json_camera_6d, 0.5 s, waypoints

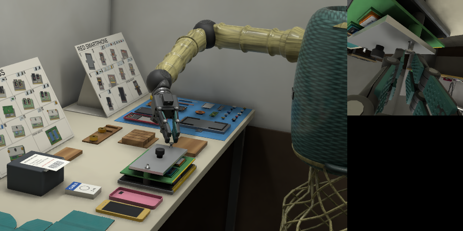R -5 57 1800, 19 74 -65, 96 -1 27, 14. Base. Camera 1494, 7 -95 -30
{"arm": {"position": [-0.005, 0.057, 1.800], "rotation": [-0.187, 0.674, 0.715, 0.964, -0.015, 0.266], "gripper": 0.014}, "base": [0.000, 0.000, 0.000]}

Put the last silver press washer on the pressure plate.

{"arm": {"position": [-0.006, 0.066, 1.802], "rotation": [-0.188, 0.673, 0.716, 0.964, -0.014, 0.267], "gripper": 0.013}, "base": [0.000, 0.000, 0.001]}
